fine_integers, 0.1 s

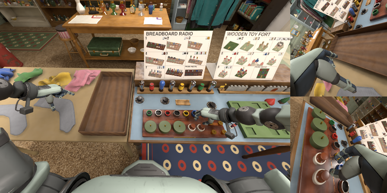R 372 -282 852, -2 5 -100, 68 74 2, 27, tips 11 21 104, 19 61 106, 3 58 105, -9 35 48. L 402 388 975, 0 0 -100, -86 50 0, 61, tips 12 11 103, 13 -89 104, 5 -36 62, -9 -34 55. Base. Camera 124 12 1397, 59 0 -80, 2 -100 1
37155,-28200,85209,-11247,-28947,-609,2669,1053,2052,10353,1854,6124,10616,257,5838,10498,-868,3535,4802,40158,38760,97529,-15658,27224,-81,6093,1234,1085,10311,1257,-8892,10381,492,-3644,6222,-867,-3365,5492,0,0,0

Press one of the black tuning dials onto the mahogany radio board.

39823,-23783,86038,-10368,-29320,-537,4182,1222,1206,10446,1971,6696,10524,452,6687,10498,-870,3391,5261,40243,38771,97472,-15660,27233,-76,6134,1240,1083,10315,1260,-8978,10365,494,-3645,6234,-870,-3368,5459,5,-9,-3
